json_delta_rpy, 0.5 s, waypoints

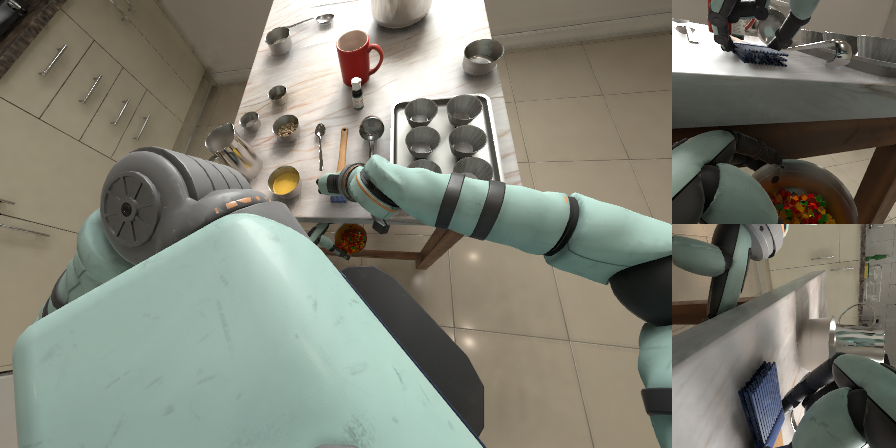R 262 309 811, 43 43 -79, -71 71 0, 20, tips 11 17 105, 12 61 105, 5 38 53. L 201 227 710, 53 -61 -59, -74 -67 2, 76, tips 12 7 104, 18 -82 105, 3 -79 106. Head 52 60. Camera 151 54 1242, 9 39 -92, 76 -62 -19

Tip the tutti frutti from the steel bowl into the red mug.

{"right": {"position": {"x": 4.2, "y": 5.5, "z": 0.2}, "rotation": {"roll": -0.1, "pitch": 0.1, "yaw": -1.1}, "grip": 0.06, "thumb": {"thumb_x": 1.0, "thumb_y": 8.6, "thumb_z": -1.4}, "index": {"index_x": 1.9, "index_y": -8.5, "index_z": -1.4}, "middle": {"middle_x": 0.0, "middle_y": 0.0, "middle_z": -1.0}}, "left": {"position": {"x": -0.1, "y": 0.0, "z": 0.1}, "grip": 0.75, "thumb": {"thumb_x": 0.8, "thumb_y": -18.5, "thumb_z": 2.8}, "index": {"index_x": -0.6, "index_y": 15.0, "index_z": 1.5}, "middle": {"middle_x": 0.3, "middle_y": 6.2, "middle_z": -0.4}}, "head": {"pan": -0.1, "tilt": -0.1}}
